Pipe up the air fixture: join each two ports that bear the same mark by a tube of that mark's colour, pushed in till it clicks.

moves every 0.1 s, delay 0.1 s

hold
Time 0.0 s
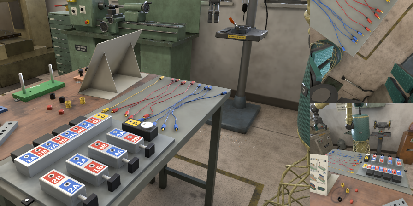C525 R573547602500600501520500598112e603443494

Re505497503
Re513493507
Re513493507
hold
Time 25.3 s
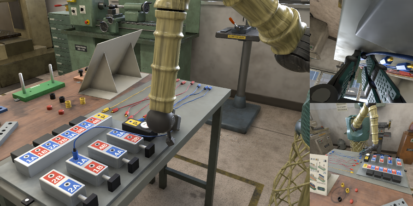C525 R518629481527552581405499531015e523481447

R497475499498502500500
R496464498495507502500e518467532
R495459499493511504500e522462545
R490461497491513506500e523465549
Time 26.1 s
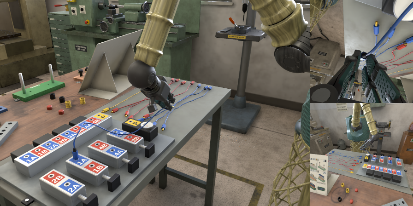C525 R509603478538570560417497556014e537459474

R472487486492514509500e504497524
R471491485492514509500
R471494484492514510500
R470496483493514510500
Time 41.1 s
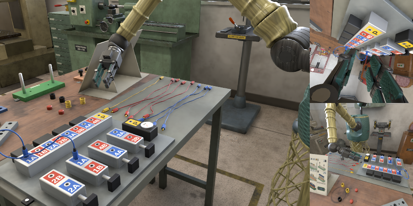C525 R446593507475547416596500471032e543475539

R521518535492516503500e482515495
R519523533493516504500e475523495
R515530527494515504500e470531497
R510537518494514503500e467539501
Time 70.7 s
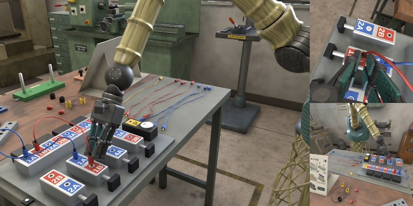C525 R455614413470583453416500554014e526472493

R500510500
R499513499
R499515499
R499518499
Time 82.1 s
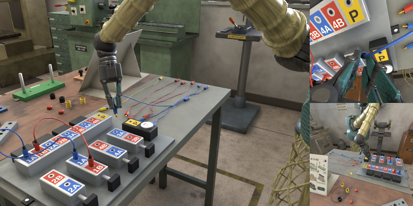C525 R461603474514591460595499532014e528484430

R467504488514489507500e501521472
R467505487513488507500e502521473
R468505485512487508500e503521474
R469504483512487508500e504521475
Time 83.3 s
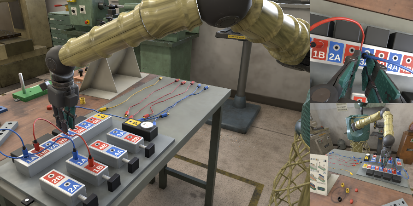C525 R422609445484598514560499580014e535509397

R481502470
R486501477
R492500488
hold
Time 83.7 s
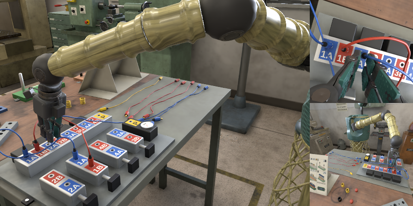C525 R414609433478596516555498584014e536515393

hold
hold
hold
hold
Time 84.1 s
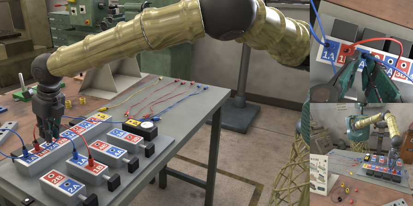C525 R414609433478596516555499584014e536515393

hold
hold
hold
hold
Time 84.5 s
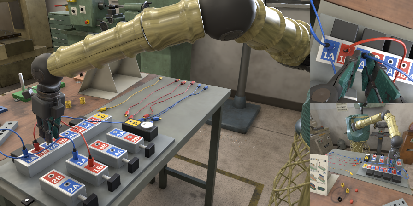C525 R414609433478596516555499584014e536515393

hold
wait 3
R501501500
R501503501
R501504500
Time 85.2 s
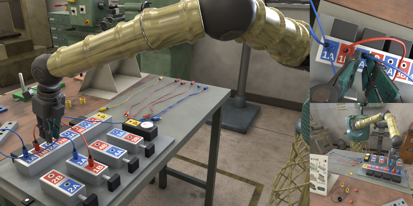C525 R414610433478596516555499584014e536515393

R500505500
R500505500
R501504500
R501504500500499500500
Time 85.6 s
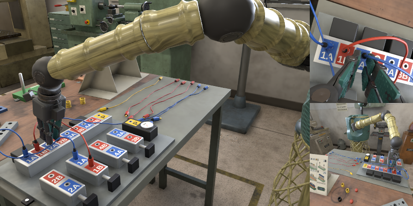C525 R414611433478596516555499584014e536516393

hold
hold
R500507500
R500511500e498509499
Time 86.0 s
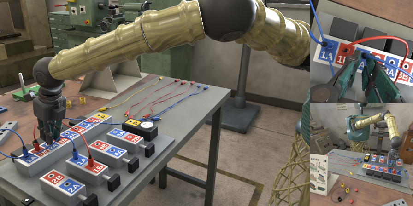C525 R414612433477596516554499584014e536515393

R500514500
R500516500
R500519500
R499522501
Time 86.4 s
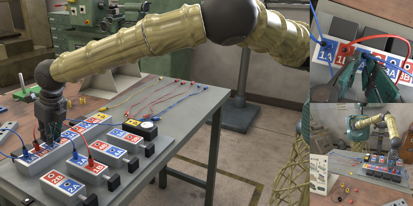C525 R414613433475596516554499584014e536517392

R499522501
hold
R499514501
R500508500
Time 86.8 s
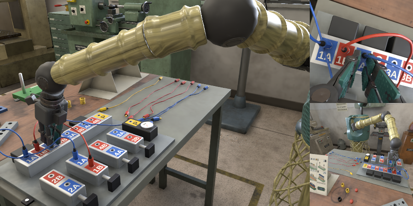C525 R414614433475595517554499584014e536518391

R500503500
R500499500
R500498500
R500497500
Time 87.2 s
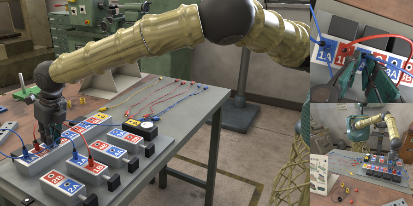C525 R414614433477596516554499584014e536517392

hold
hold
R500497500500500500510
R500497500500500500507
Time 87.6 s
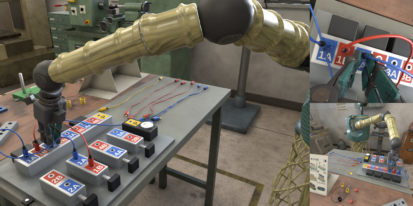C525 R414614433478596515554499584015e535517393

R501499500
hold
R502495499
R505483497
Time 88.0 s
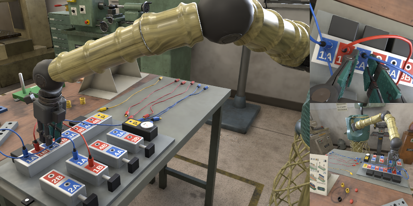C525 R414614433478596515554499584022e535516393

R508471495e513487493
R510463494e515484493
R512466497500499499500
R515476504499498498500
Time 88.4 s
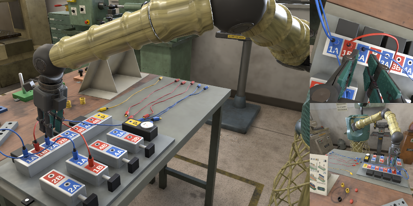C525 R418601431478596515554499584022e540511391

R521487513497495495500
R528493521495491491500e501472517
R533497526494488488500e497472522
R534500528494488487500e494474525
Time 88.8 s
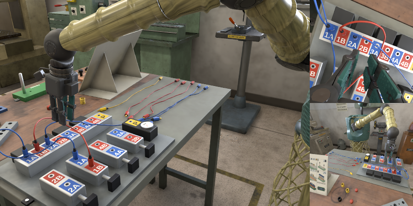C525 R428595438486599508545499589022e543500395

R533502528495488487510e492477526
R533503529495487486500e490481527
R532503530495487486500e489486526
R532504530496488486500
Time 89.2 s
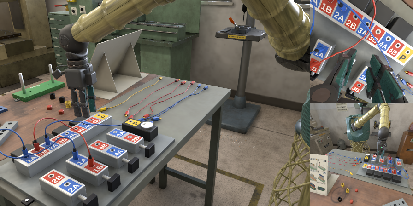C525 R442596451504600499527500596031e541489405

R531504529498488486500
R531504529498488486500
R531504528499488486500e489499515
R531505529499487485500e489504511
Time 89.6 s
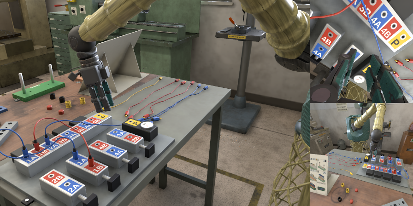C525 R454598462522598498512500599032e536485415

R530506528500487485500e489505510
R530505528501487486500e491506508
R530505528502488486500e492507505
R530505527502488486500e492509502
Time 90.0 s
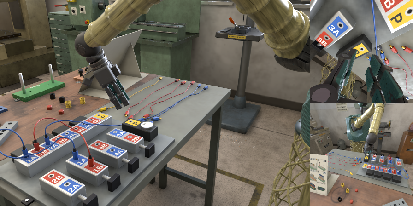C525 R469600476544590504490500599032e533486420

R530506527503487486500e492511499
R530508527504487486500e493513496
R530510526504487486500e493516494
R529511525505487486500e493518491
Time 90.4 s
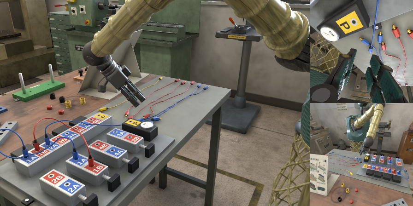C525 R482603488559579517472500596032e530489420

R526515522505488487500e493522489
R522520518505489489500e492526488
R515524513504492492500e491527489
R507524506503495495500e491523494
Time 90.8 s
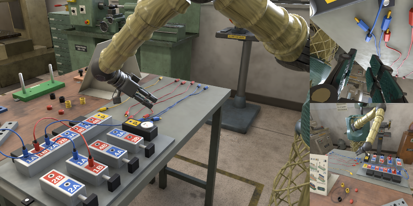C525 R493611496568566533456501590032e527498416

R502519502e493516497
R500509500
hold
hold
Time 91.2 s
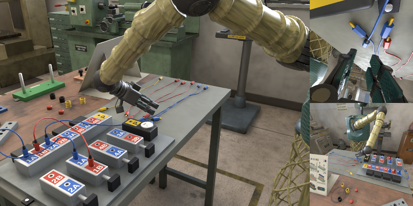C525 R493617497569563536453500589032e524505414

hold
R505505503500499500490
R509511505
R509514505
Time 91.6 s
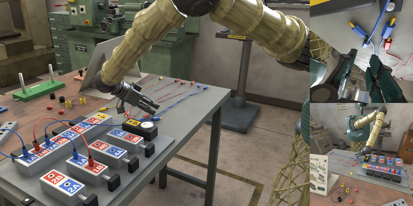C525 R495619498569563537453500588022e524505414

R506515504500499501500
R504515502
R502513500
R500508499
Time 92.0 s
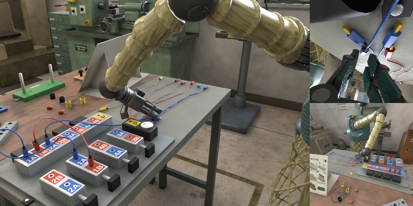C525 R497626500568563537452500588022e522508415

hold
hold
R501499500500500500478
hold
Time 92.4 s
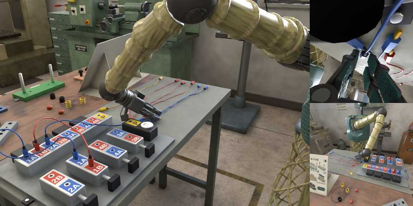C525 R497627499568563537452500588021e521510415

hold
hold
hold
hold
R499488497
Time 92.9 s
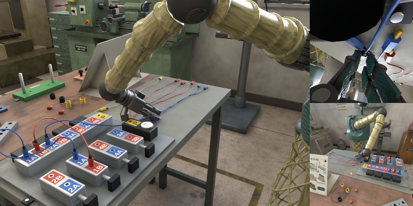C525 R497627500568563537452500588014e521510415

R498474494499499501500e512483494
R497461491497498505500e522466494
R497453488495497509500e530452497
R495451486493496512500e536446500
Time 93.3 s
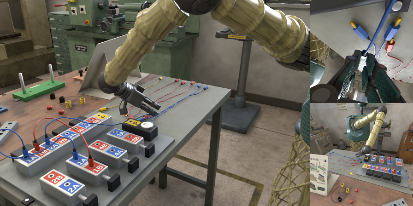C525 R496617497565566537451500587014e526501413

R493455482492495512500e538448502
R490462476492495512500e536455502
R486468471492495512500e534462502
R484474465491495511500e531468503
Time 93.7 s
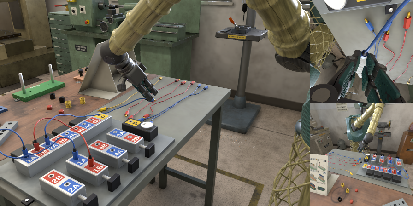C525 R493598489549581532444500583014e542479414

R481480460490494512500e528472505
R478486456489494513500e525474506
R477490453488494513500e521477508
R475494451487494513500e517480510
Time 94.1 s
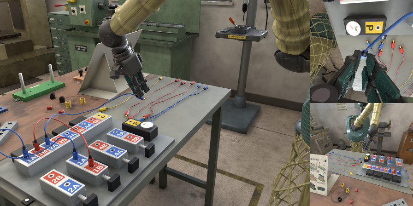C525 R484589472531592524437501578014e555467415

R475496450486494513500e513483513
R475497450486494513500
R474497450486494513500
R474497450486494513500e502487521
